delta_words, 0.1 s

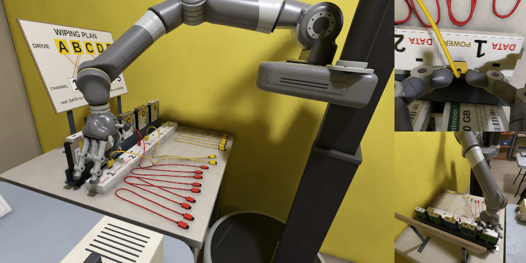R -284 382 597, 4 100 3, -28 4 -96, 16, tips 0 -22 159, 30 107 171, 0 17 161, -30 107 171. Base. Camera 454, 3 39 92, 100 -8 0

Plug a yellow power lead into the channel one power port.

R right 0 close 15t500507496i500500500m500489494r500500500 B500500500
